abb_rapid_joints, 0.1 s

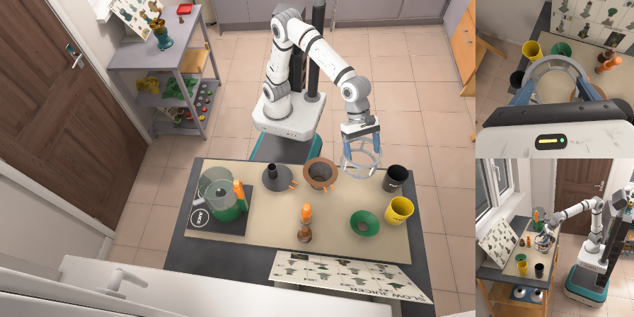R joints -54 9 93 -13 46 22, 439 454 267, 45 34 -83, 61 -79 0, 87. Torso joints 331. Camera 1062 407 1153, -44 -34 -83, -39 91 -16
MoveAbsJ [-53.5,9.0,92.8,-12.7,45.8,22.4], vmax, fine, tool0;
g_MoveTo 86.9;
Set_torso [330.7];

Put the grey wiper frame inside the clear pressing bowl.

MoveAbsJ [-50.9,7.5,87.6,-12.4,52.7,22.2], vmax, fine, tool0;
g_MoveTo 89.1;
